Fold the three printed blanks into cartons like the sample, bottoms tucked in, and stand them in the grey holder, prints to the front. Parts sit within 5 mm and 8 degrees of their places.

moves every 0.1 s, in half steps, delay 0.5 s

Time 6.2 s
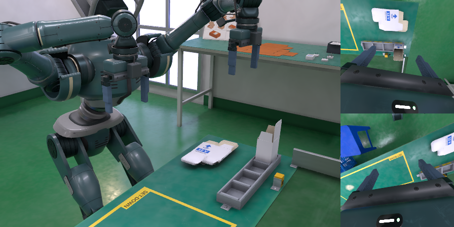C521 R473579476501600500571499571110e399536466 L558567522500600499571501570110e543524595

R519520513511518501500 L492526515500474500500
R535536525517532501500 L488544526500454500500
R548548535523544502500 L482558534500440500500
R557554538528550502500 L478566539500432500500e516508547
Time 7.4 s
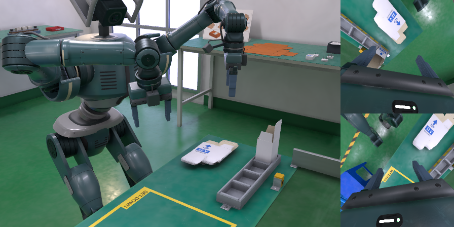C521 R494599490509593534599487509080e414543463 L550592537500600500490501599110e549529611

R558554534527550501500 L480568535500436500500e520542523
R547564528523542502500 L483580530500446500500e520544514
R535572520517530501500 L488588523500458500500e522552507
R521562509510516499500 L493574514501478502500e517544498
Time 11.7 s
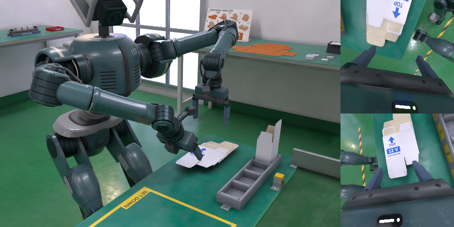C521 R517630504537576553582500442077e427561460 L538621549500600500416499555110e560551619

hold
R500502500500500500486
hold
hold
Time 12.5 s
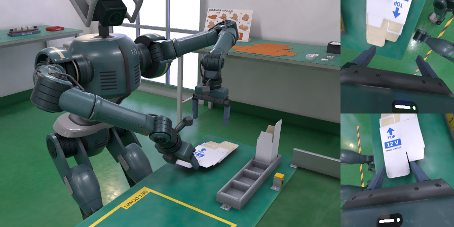C521 R516638504537576552582500442062e428565460 L538621549500600500416499555110e560551619

R499452493498498501500 L490452467477500501500
R497432487 L484432451467502502500
R492420470495498504500 L481418438460502500500
R490416451493496504500 L479418429457502500500e493480504
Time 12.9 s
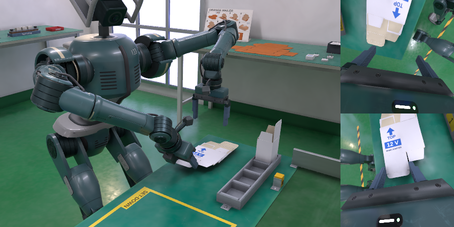C521 R516636504537577552582500442061e428564460 L537619547500600498417501556110e560551619

R488414439491496505500 L478424419454502502500e494482500
R486416438492496507500 L477436415454502502500
R485416436492496507500 L477444409453502501500
R485416436491494505500e492462512 L477450409453504501500
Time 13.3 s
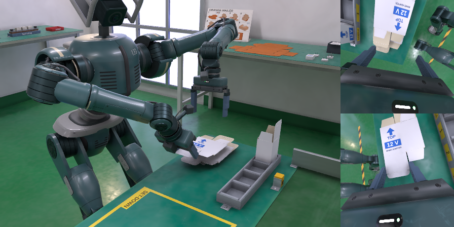C521 R515624501536578551582500443061e425557460 L535607538499597477417512555110e559549622

R486416438491494505500 L478454413454504502500
R489422444491496505500 L483460422459502501500
R492440457494496505500 L486470441469500500500
R494462471495498504500 L490482464482500500500
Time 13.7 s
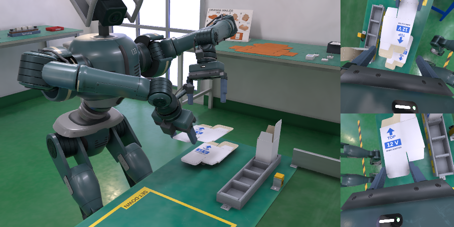C521 R511603486530583547584499446061e420550461 L529591517498582443418531548110e558546619

R497482487 L497492484e499496493
L499498496497500500500e498494501
L500500500
hold
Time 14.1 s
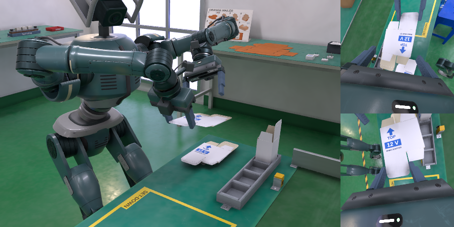C521 R509589476526586544586500449061e420543464 L525583504496566425418542540110e559547614

hold
hold
hold
L499510490498502501500
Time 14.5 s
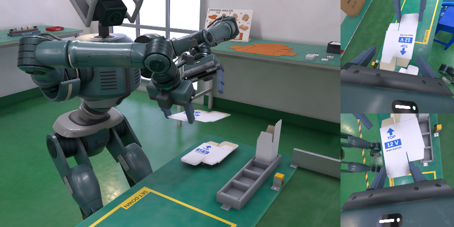C521 R508587474526587543586500449061e421542464 L525582502496563422419543539110e558546613

L499520474497502503500
L498536454497502503500
L496546440
L495548439
L496542446
L499532459
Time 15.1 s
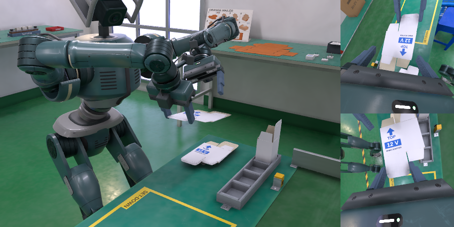C521 R508587474526587543586500449061e421542464 L525584499495562422418543539110e559548610

L499520474
L500510487499500498500
hold
hold
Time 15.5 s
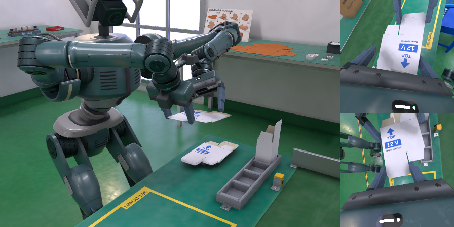C521 R508587474526587543586500449061e421542464 L524594487494562421418542539110e558552598

hold
L500500500500500500488
hold
hold
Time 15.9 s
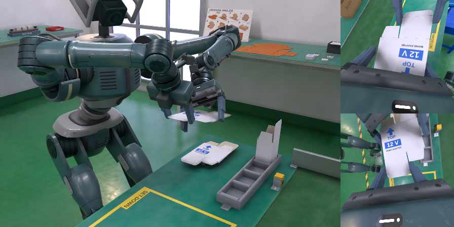C521 R508587474526587543586500449061e421542464 L524597483494561421419543539110e558554594

hold
L498504501504500507500
L496512501513504521500
L491518502518506530497e502508496
L487518503518508530500e502514493
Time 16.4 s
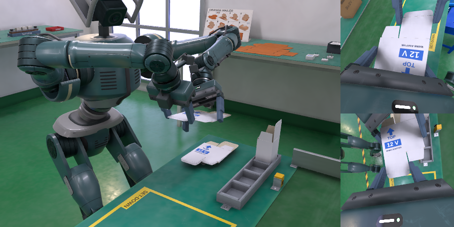C521 R509587474526587543586500449061e421543464 L524597483494561421419543539098e558554594

L485514505515506527496
L482514507514506525500
L481510508513506521490
L481510508511504519490
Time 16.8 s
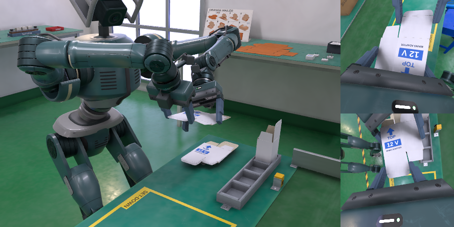C521 R509587474526587543586499449061e420542464 L523598483487565425416533543098e558555594

L485506507510504515490
L487504506508504512494
R498500501 L488502505502502506495
L490502506500500500500
